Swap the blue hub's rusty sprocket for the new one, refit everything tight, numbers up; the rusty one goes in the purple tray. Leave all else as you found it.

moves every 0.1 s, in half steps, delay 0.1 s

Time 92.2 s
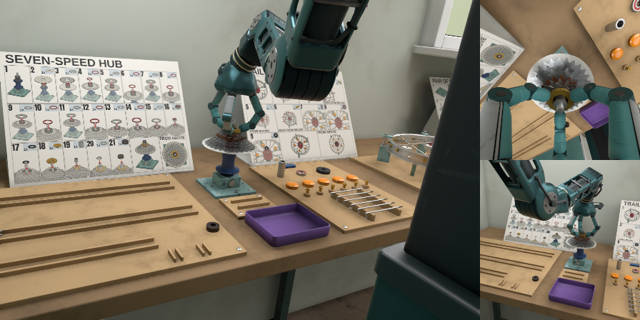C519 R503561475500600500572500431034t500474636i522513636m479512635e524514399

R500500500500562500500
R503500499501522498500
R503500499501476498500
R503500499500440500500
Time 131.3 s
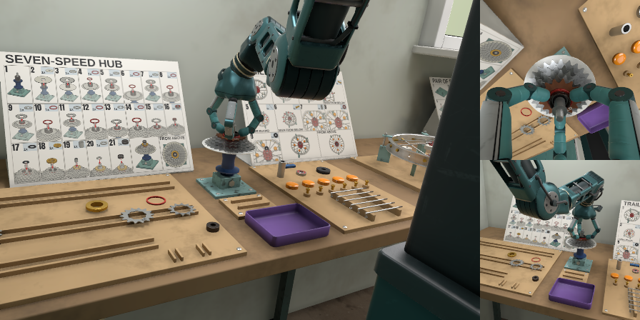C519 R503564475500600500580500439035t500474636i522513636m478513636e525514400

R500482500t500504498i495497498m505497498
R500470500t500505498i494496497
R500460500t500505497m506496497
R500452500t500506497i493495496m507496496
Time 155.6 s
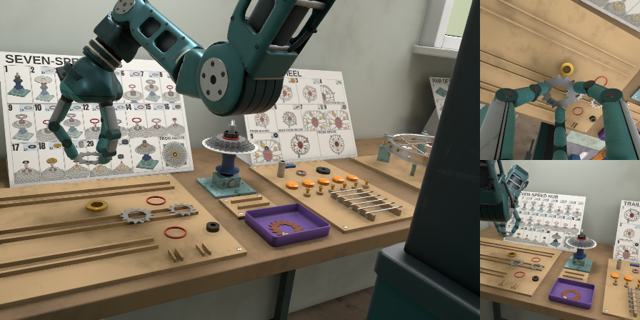C519 R443561423499600500593501537050t500468652i529517653m471517653e502518381

R573460563501510498500
R572462565501510498500
R574464566499510497500
R574466566498512499500
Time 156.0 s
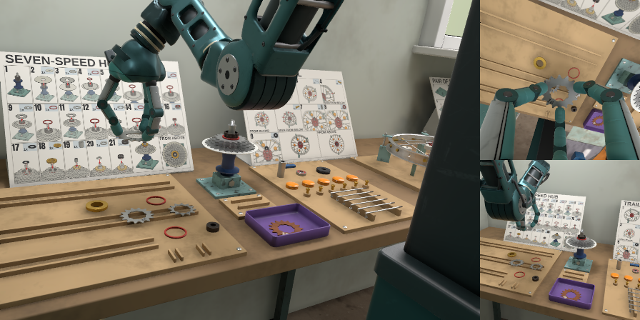C519 R459552437500600500595500530050t500468652i529517653m471517653e508517388

R575470567500512500500
R575472567501510498500
R578476566501510498500
R577484568500512500500
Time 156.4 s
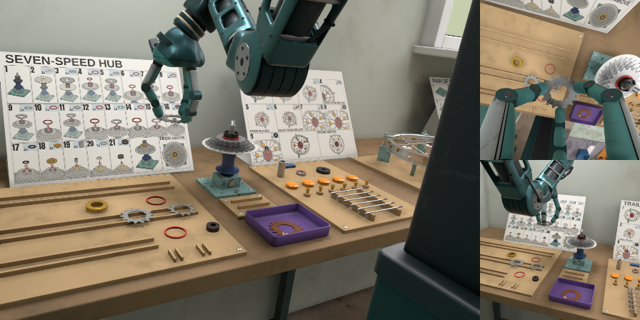C519 R475546451500600500598500522050t500468652i529517653m471517653e513514397

R578488571500512500500
R579494569501512498500
R578498566501512498500
R567506558501510498500
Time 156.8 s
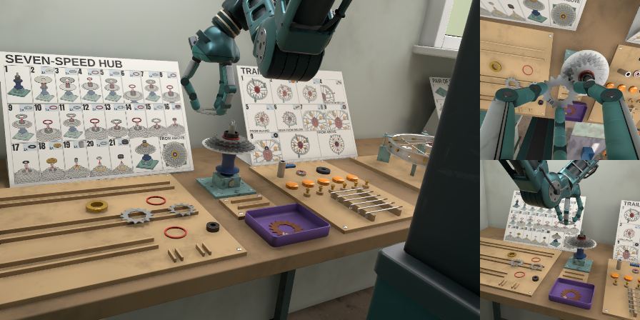C519 R493544466500600500599500513050t500468652i529517653m471517653e520508406

R552516548502508496500
R531534528502504492500
R514548512503502490500
R501546503505500491500
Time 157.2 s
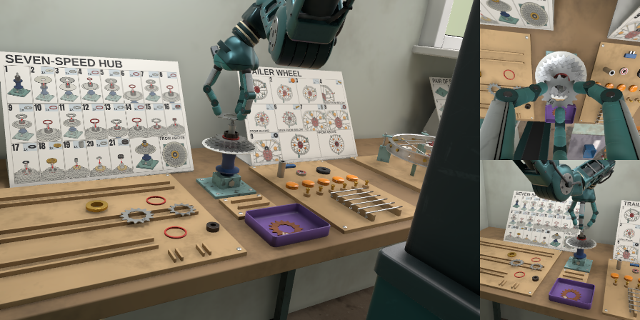C519 R502549475503600500600497508050t500468652i529517653m471517653e525503412

R498532499504500493500
R498516499
hold
hold
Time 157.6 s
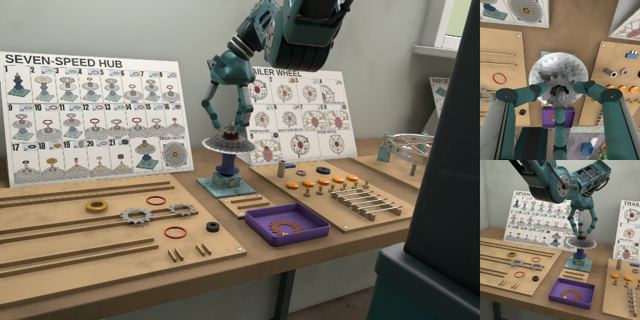C519 R502555475507600502599492508050t500468652i529517653m471517653e524505411

hold
R501504498502500501500
R501510498504500502500
R502508501
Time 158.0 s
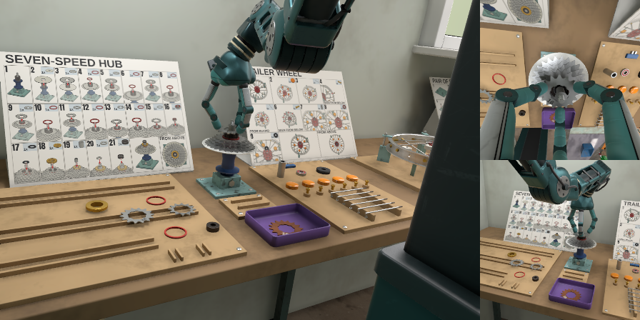C519 R503556475507600503599493508050t500468652i529517653m471517653e524505410

R505502503502498501500
R504500505499500502500
R504502502498504504500
R504502502497502505500
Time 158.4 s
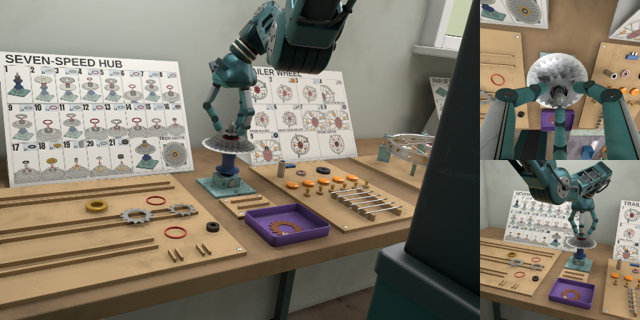C519 R503557476505600503600494508050t500468652i529517653m471517653e524505410

R502504501496498507500
R500506500496498507500
R498508499497500505500
R498514499
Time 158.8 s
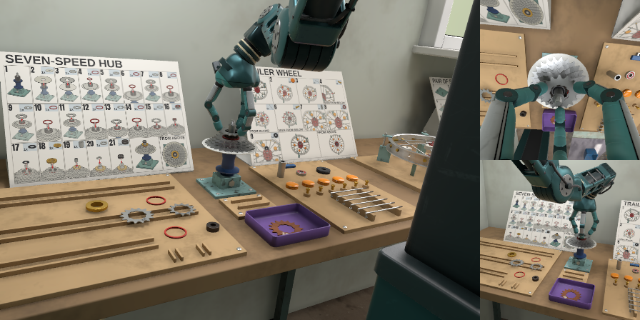C519 R503557476501600501600499508050t500468652i529517653m471517652e526504411

R498520499
R498522499
hold
hold
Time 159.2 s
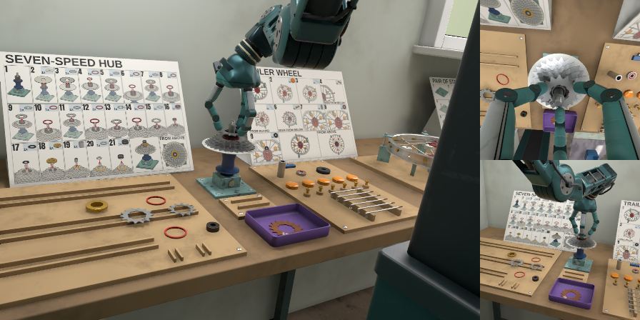C519 R503557476500600501600500508050t500468652i529517653m471517652e526503412

R498518499
R498514499
R497506496502500496500
R496500495504500493500
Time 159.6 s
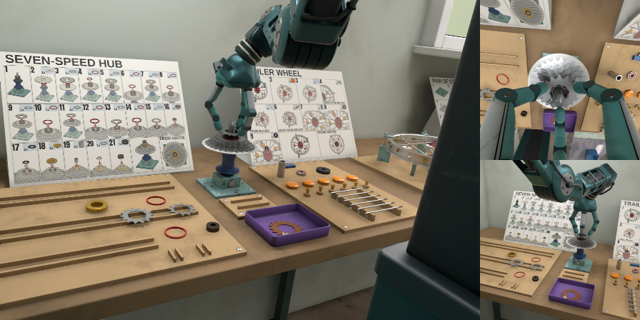C519 R503557476500600500600500508050t500468652i529517653m471517652e526504412

R494492494505500491500
R494486494505500491500
hold
hold
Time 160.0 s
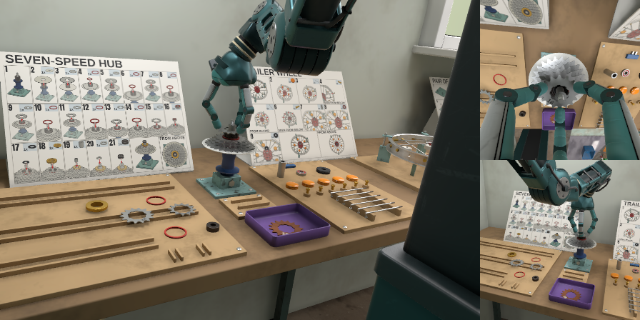C519 R503555475506600504599494508050t500468652i529517653m471517652e524506410

hold
hold
hold
R499504502
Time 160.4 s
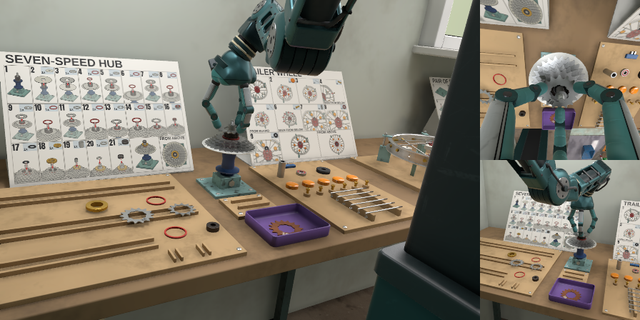C519 R503555475506600503599494508050t500468652i529517653m471517652e524506409

R499510502
R501510503
R505504503500498500500
R505500503499500502500
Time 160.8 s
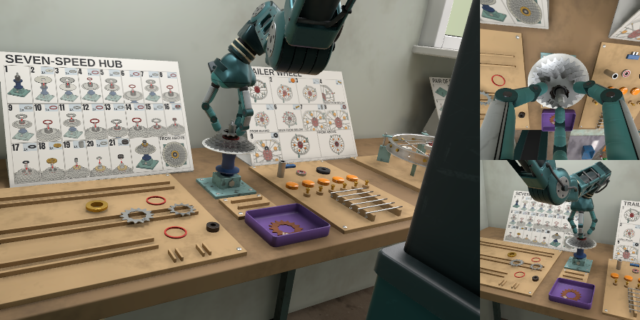C519 R503557476506600503599494508050t500468652i529517653m471517652e524505410

R505500503499504502500
R504502502498502504500
R503504504496500507500
R501504503496498507500
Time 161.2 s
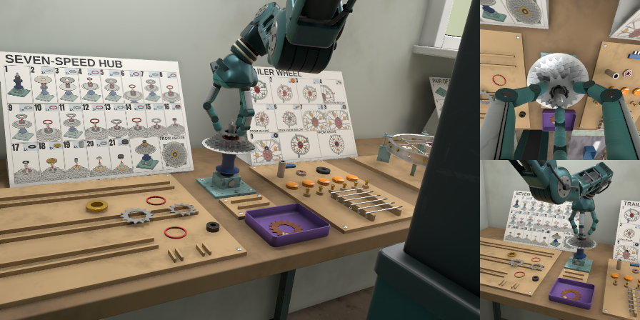C519 R503557476504600502600496508050t500468652i529517653m471517652e525505410

R502506501497500505500
R500510500
R500516500
hold
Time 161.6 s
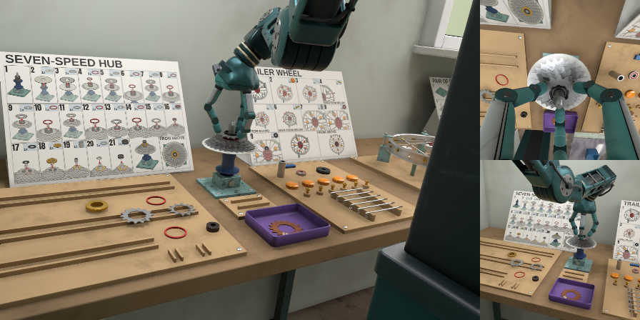C519 R503559476500600500600500507050t500468652i529517653m471517652e526504411

R500504500
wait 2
Rt500509497i487492495m514492495
Rt500504499i493496498m507496498
Rt500497500i501500499m499500499
Rt500495500i503502500m497502500
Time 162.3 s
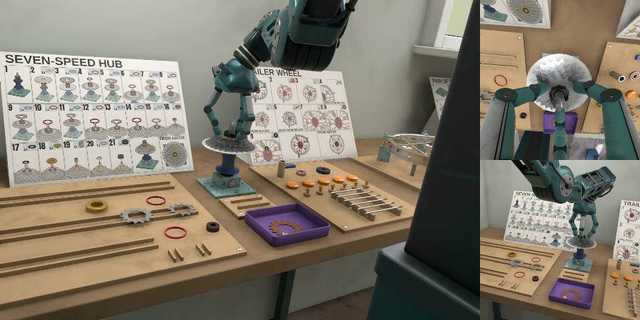C519 R503560476501600500600499507050t500467652i529517653m471517652e526504411

Rt500494500i504502500m496502500
Rt500495501i504502501m496502501
R500494500i502501500
R500482500
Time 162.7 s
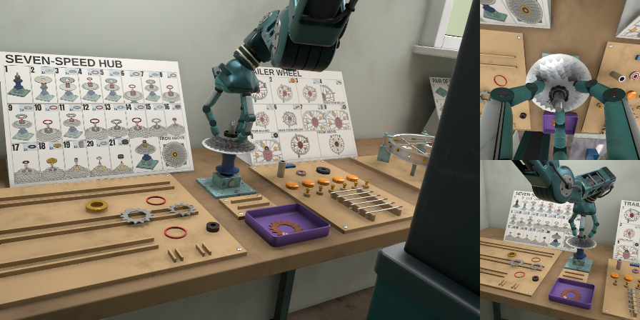C519 R503560476500600500600500507059t500461652i532519653m467519653e526504411

R500462500t500501500m501500500
R500442500
R500440500
R500454500t500501500
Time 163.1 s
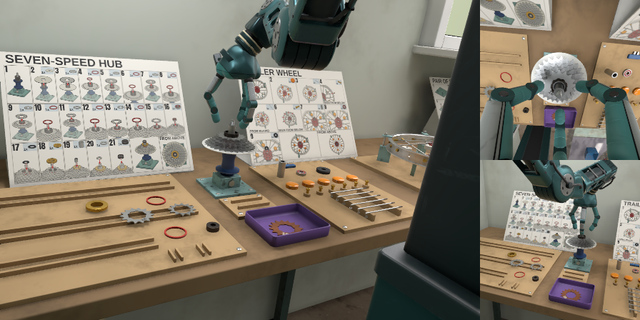C519 R503550476500600500600500507059t500462653i533519652m467519653e526504412

R498474499
hold
hold
hold
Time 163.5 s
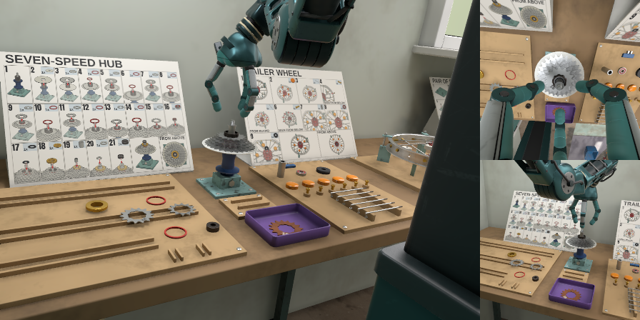C519 R503546476501600500600499507059t500462653i533519652m468519653e526503413

Rt500498501i502501501m498501501
Rt500487503i511507503m488507503
Rt500471503i526515503m474515503
Rt500463500i534519500m466520499
Rt500469497i528516497m472516497
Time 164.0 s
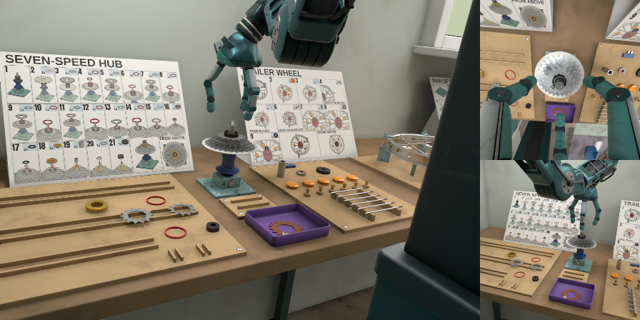C519 R503546476501600500600499507101t500441656i551529656m449529657e526503413

Rt500482496m484509496
hold
hold
hold
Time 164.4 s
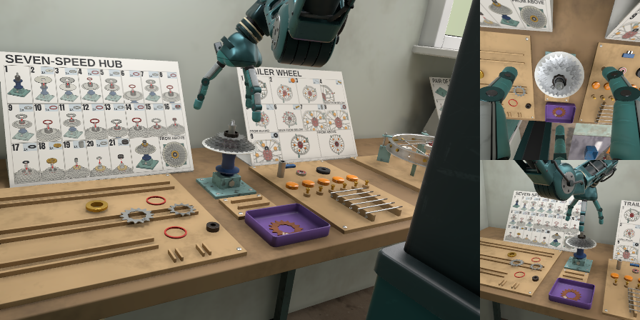C519 R503546476501600500600499507148t500416652i572542653m428542653e526503413

hold
R499498497t500510500i496498500m505497500
R498498495t500513500i491495500m510494500
R495498488t500511500i491495500m510494500
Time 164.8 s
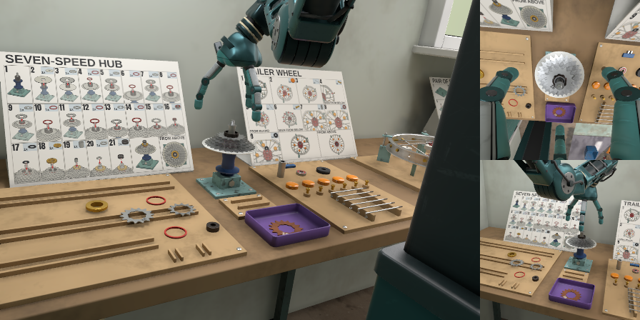C519 R503545475500600500600499507142t500422653i570540653m431540653e526503413

R494500481499502502500t500507500i491495499m510494500
R492498473499504502500t500505500i491495499m510494500
R490496468500504500500t500505500i491495500m510494500
R487498461500504500500t500505500i490494500m510494500
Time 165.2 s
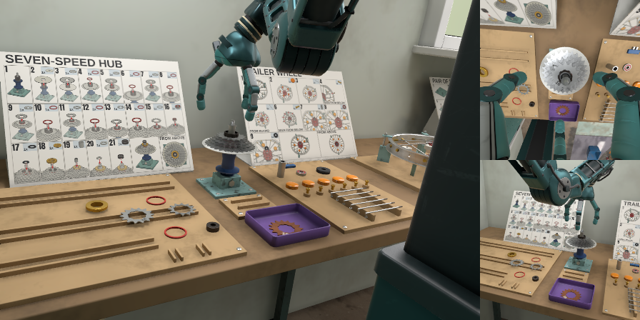C519 R502545471500600500600500506115t500433653i557533652m445532653e526506410

R484498458500506500500t500507500i489494500m510494500
R483500455500506500500t500508500i490494500m510494500
R484502453500506500500t500508500i490494500m510494499
R485504451t500508500i490494496m510494494
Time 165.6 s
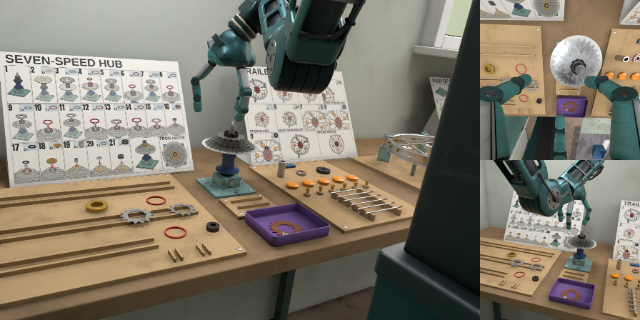C519 R498545462500600501600500502090t500441653i545526653m457525653e524512402

R485506451498504499500t500508500i490494492m510494489
R484508453498504499500t500508500i490494488m510494486
R484510453500504500500t500511495i495497493m504498493
R484514453500504500500t500512491i496498493m503498494
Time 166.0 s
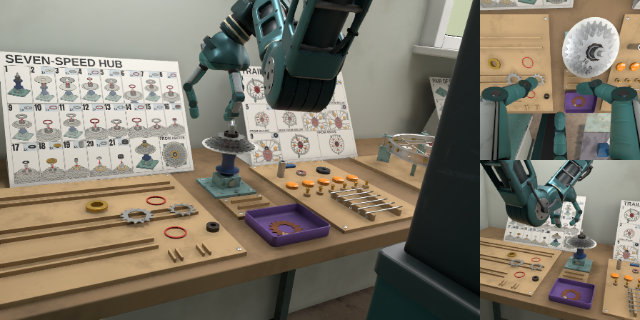C519 R495546451500600500600500498062t500452652i531518642m471517640e523517394

R484516453t500511489i497498495m501499498
R483518455t500507492i498499496
R485522456500502500500t500503495
R486526459t500502496
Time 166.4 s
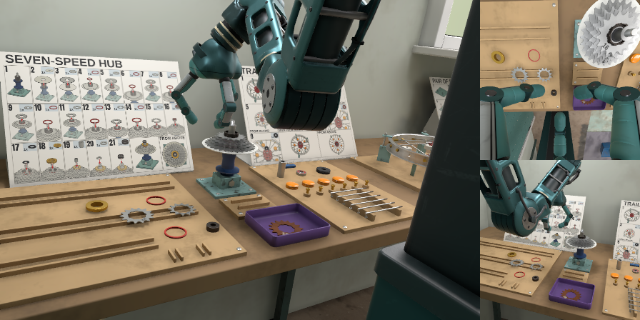C519 R492550441500600501600500497049t500465640i528516637m472516637e523522385

R488526459t500502499i499499499m501499499
R488528459t500502502i496497498m505497498
R487530461t500501499i501500500m500500499
R487534464
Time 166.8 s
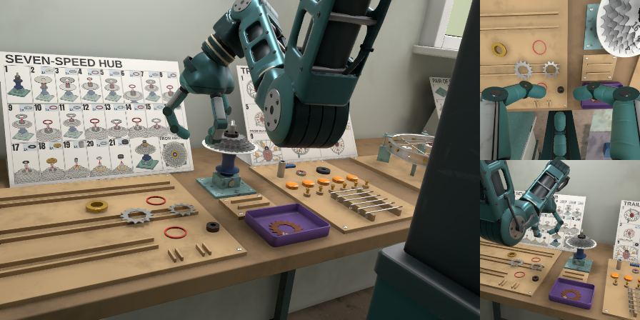C519 R489556432500600501600500496045t500467640i526515635m475515636e524525375

R488534467499498502500i502501501m497501501
R488536467t500500499
R490538468500498500500
R491540470500496500500
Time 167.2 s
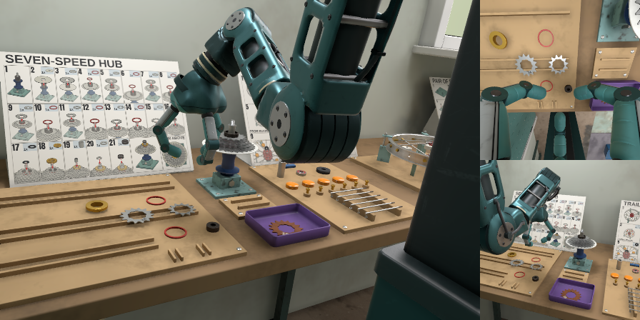C519 R486563425500600500600500497048t500468637i528516636m472516636e525527367

R490542472
R492542473500496500500
R492542473500496500500
R491542475500496500500
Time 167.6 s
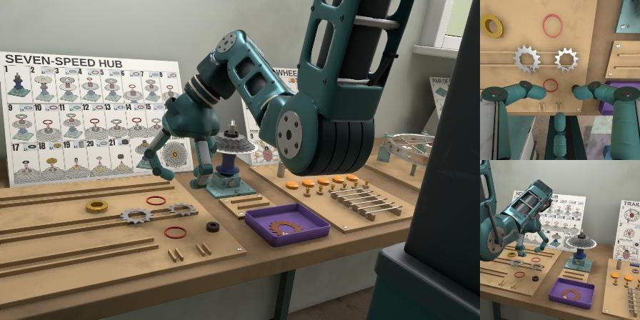C519 R484572419500600500600500500048t500468637i528516636m472516636e527528360

R491542475500496500500
R493536478
R494532481499498502500
R494524486
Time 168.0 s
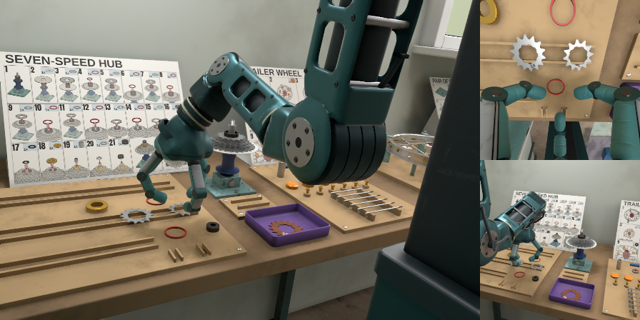C519 R483581414501600500600499502048t500468637i528516636m472516636e529529355

R497518489500498500500
R498512492
R498508495
R499504497
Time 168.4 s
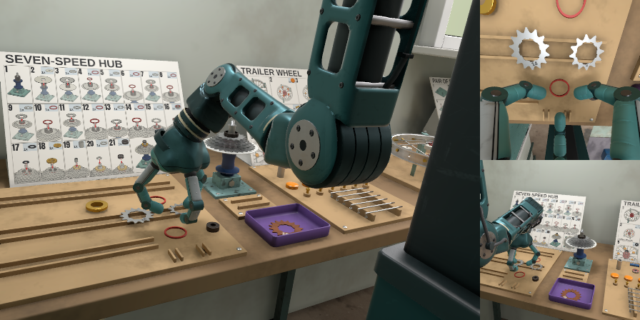C519 R482585411500600500600500503048t500468637i528516636m472516636e530529354

hold
hold
R500510500
R500522500
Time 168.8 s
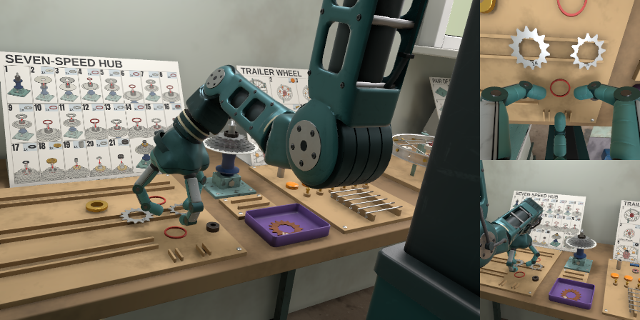C519 R482585411500600500600500503048t500468637i528516636m472516636e530529353

R500534500
R500540500
R500532500
R500522500
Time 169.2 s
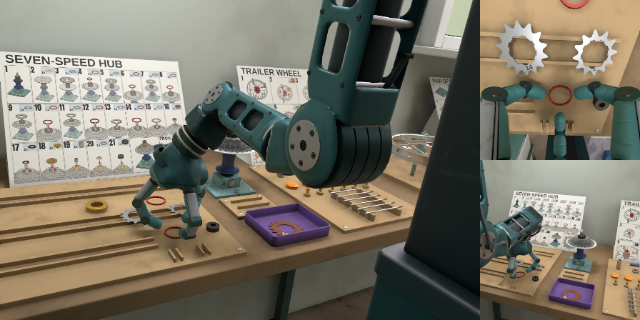C519 R482593411500600500600500503048t500468637i528516636m472516636e530529354

hold
hold
Rt500504500i496498500m504498500
R501502498500498500500
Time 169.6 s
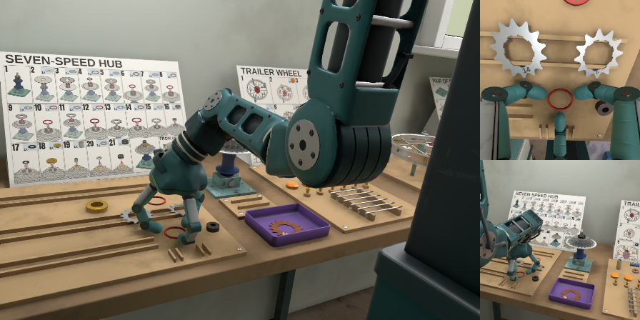C519 R482594411500600500600500503047t500468636i528516636m472516636e530529354

Ri496498500m504498500
R500502500500500500500t500505500i496498500m504498500
Ri496498500m504498500
hold
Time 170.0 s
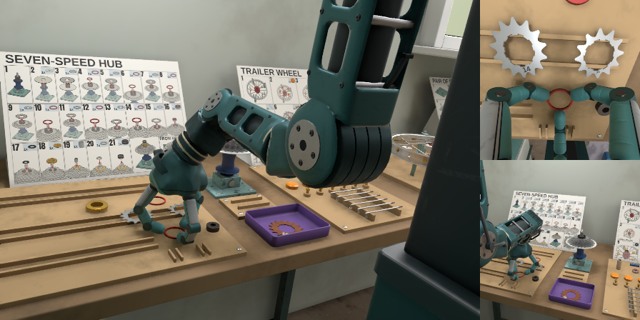C519 R482594411500600500600500504036t500474636i523513636m477513636e530529354

Rt500500499i497499499m503499499
Rt500501498i496498497m504498497
R500502500
R500498500i497498498m503498498
R500488500
R500478500t500502499i496498498m504498498
R500470500t500503499i495497498m505497498
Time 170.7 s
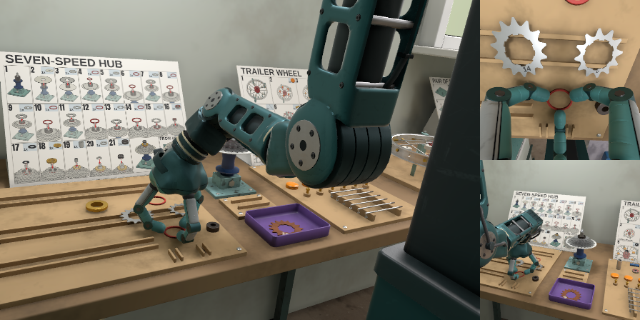C519 R482593411500600500600500504035t500474635i522513636m478513635e530529354

R500468500i494497497
R500476500t500504498m506496497
R500488500t500505498i493496496m507496496
hold
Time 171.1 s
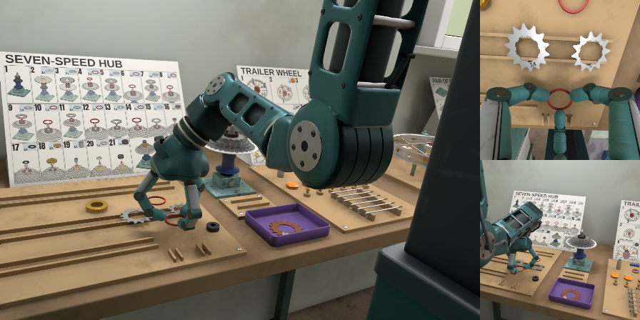C519 R482587411500600500600500504035t500474636i522513636m478513636e530529353

R499500502
Ri492495496
R502496505
R503488511i493495496
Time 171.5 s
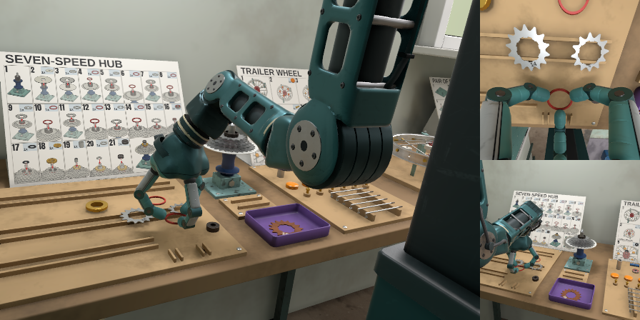C519 R482587411500600500600500504035t500474636i522513636m478513636e530529353

R507472524500502500500
R514454541500506500500
R518440555500506500500
R521432563500506500500
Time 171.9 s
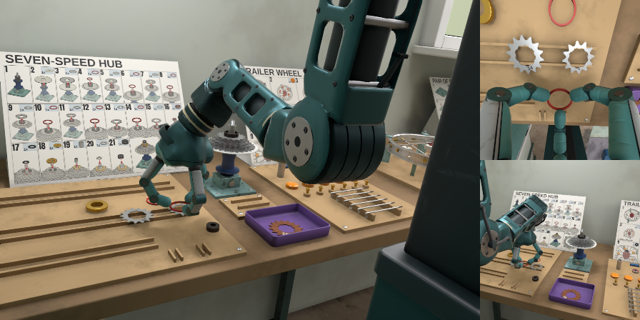C519 R483581416500600500600500502035t500474636i522513636m478513636e528529357

R521428568500508500500
R523428569501508498500
R523428569499508497500
R522432570498508499500
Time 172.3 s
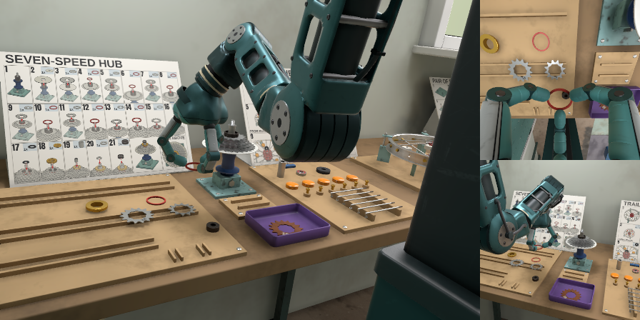C519 R488566431500600501600500497035t500474636i522513636m478513636e525527369

R524436574500506500500
R527440578500508500500
R527448582500508500500
R527458587501508498500
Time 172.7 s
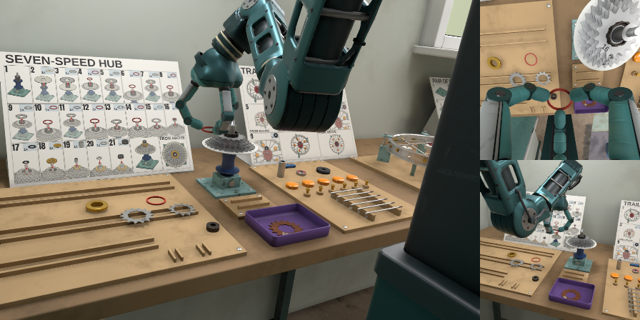C519 R493552447500600500600500491035t500474636i522513636m478513636e524521386

R527474589501510498500
R530490593500510500500
R527508582501508498500
R521524563504506497500
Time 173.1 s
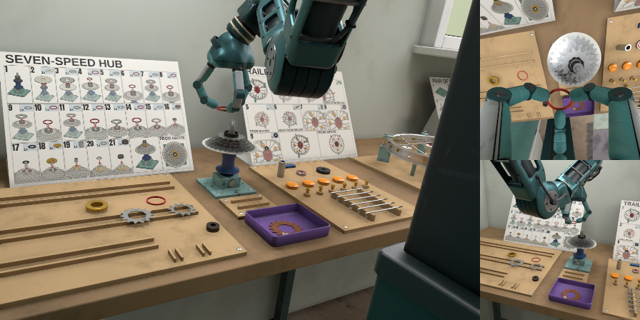C519 R499546466500600499599500484035t500474636i522513636m478513636e524512402

R513540539506504494500i493495495m507495496
R505550516506502492500
R499548502506500492500
R497538496505500496500
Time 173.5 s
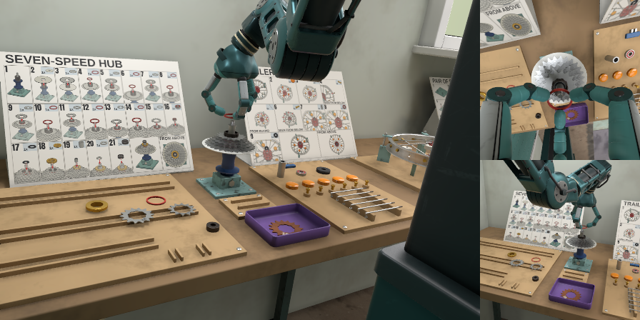C519 R503552475503600501598497481035t500474636i522513636m478513636e525508407

R498524499504500497500
R500512500
Ri493494495m507495496
Ri493494495m507495496
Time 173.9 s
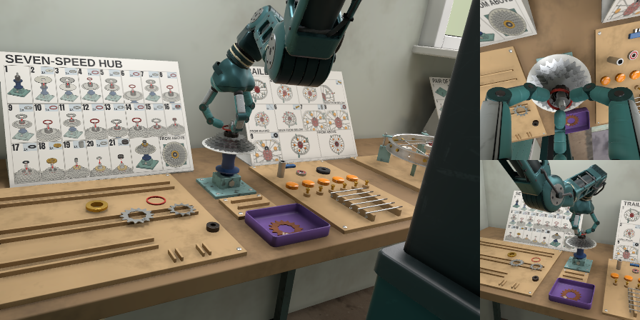C519 R502559475506600504598494481035t500474636i522513636m478513636e524510405

Ri493494495m507495496
R500502500i493494495m507495496
R500510500496500500500i493494495m507495496
R502512501i493494495m507495496
R505506503497498501500i493494495m507495496
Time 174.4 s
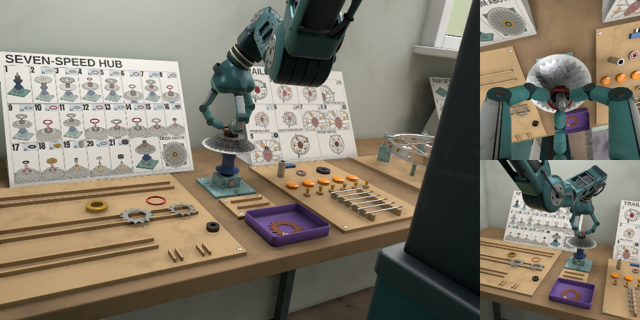C519 R502560475506600503598494481035t500474636i522513636m478513636e524509405

R505502503i493494495m507495496
R504500502499504502500i493494495m507495496
R504500502498504504500i493494495m507495496
R502502501497500505500i493494495m507495496
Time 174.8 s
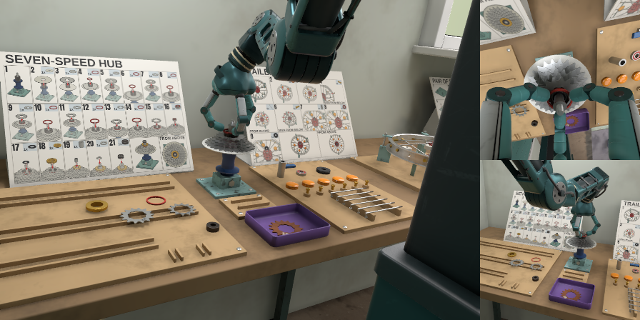C519 R503561476506600501598495481035t500474636i522513636m478513636e525508406

R502504501496498507500i493494495m507494496
R498506499494500506500i493494495m507494496
R498510499i493494495m507494496
R498516499499500502500i493494495m507494496
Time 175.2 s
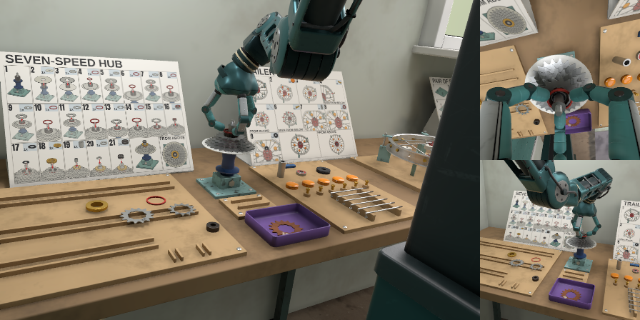C519 R503561476501600498598499481035t500474636i522513636m478513636e526507408

R498518499i493494495m507494496
Ri493494495m507494497
Ri493494495m506494497
R500514500i493494495m506494497
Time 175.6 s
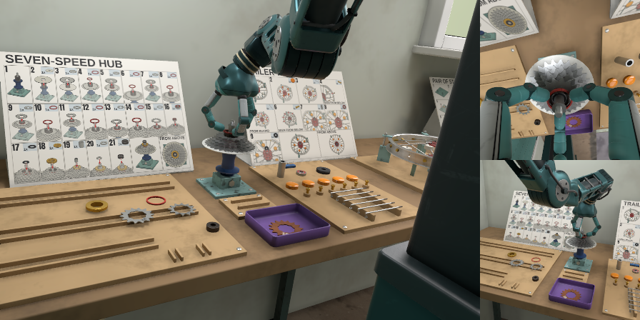C519 R503562476500600498598500481035t500474635i522513636m478513635e526507408

Ri493494495m506494496
Ri493494496m506494496
Rt500503499i497497498m503497498
Rt500500499i499500500m501500500
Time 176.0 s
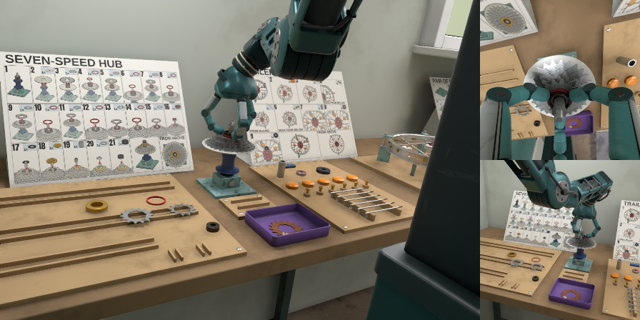C519 R503563476500600498598499481035t500474636i522513635m478513636e526507408

Rt500499500i501500500m499501500
Rt500498500i502501500m498501500
Rt500497500i503502500m497502500
Rt500497500
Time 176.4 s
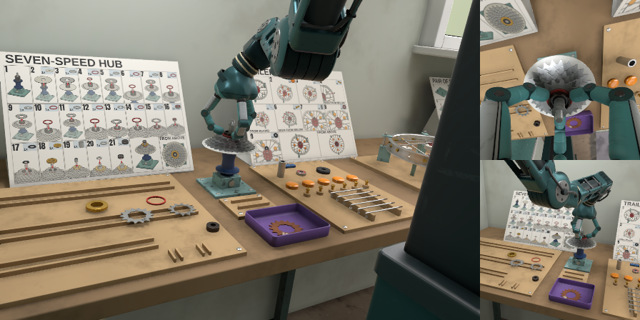C519 R503564476500600498598499481036t500473636i522513635m477513636e526507408

hold
Ri502501500
R500494500
R500486500t500499501i499499500m502499499
